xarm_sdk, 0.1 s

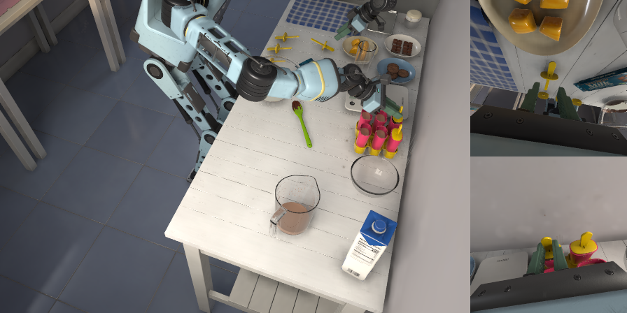R 765 -181 121, 86 10 -50, 12 -99 2, 16. L 500 213 84, -60 0 -80, -1 -100 1, 35. Base. Camera 614 -1196 1057, -23 56 -79, 93 36 -1
right.set_servo_cartesian([765.3, -180.7, 120.7, 177.3, -60.2, 9.5])
right.set_gripper_position(120)
left.set_servo_cartesian([499.7, 212.7, 83.6, 179.4, 37.0, -0.8])
left.set_gripper_position(273)
base.move(0.0, 0.0, 0.0)

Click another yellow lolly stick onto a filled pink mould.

right.set_servo_cartesian([765.3, -180.7, 108.7, 177.2, -60.2, 9.5])
right.set_gripper_position(0)
left.set_servo_cartesian([499.5, 212.8, 84.1, 179.4, 37.0, -0.8])
